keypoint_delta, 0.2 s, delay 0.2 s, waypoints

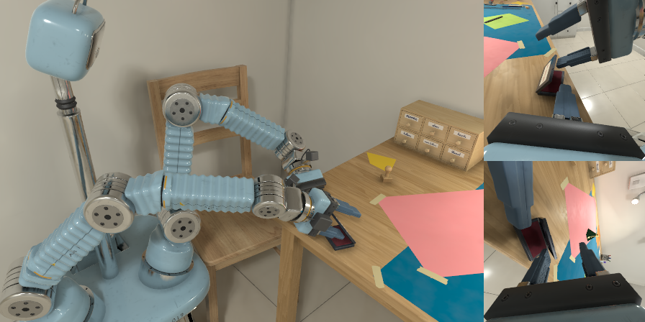R 240 580 681, 84 50 21, 48 -87 12, 57. L 192 619 748, 27 47 -84, -96 9 -26, 0. Camera 656, 0 52 86, 100 0 0

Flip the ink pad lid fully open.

R497506500512489501504485498 L504511483498500500499500500
